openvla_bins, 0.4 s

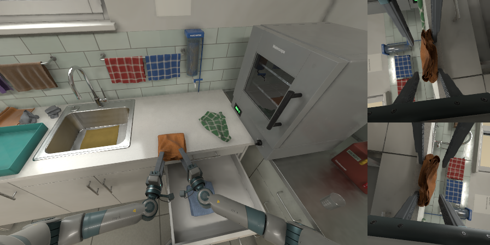R -13 178 803, -42 -61 67, -1 -74 -67, 58. L -118 195 789, 11 -67 74, 1 74 67, 57. Base. Head 3 45. Camera 1629, 0 -71 -71

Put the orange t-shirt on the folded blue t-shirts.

128 128 128 128 128 128 116 128 126 128 128 128 128 113 128 128 128 128 128
